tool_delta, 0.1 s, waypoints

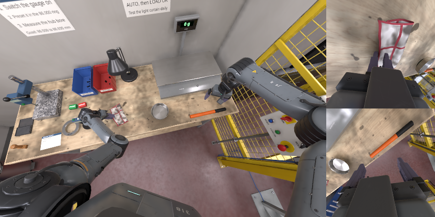R 329 634 311, 0 100 0, 96 0 -28, 94. L -427 873 265, 41 89 19, 81 -45 37, 18. Base. Camera 902, 0 93 36, 100 0 0

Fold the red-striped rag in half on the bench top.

R500500500 L501509481504496515500 B500500500
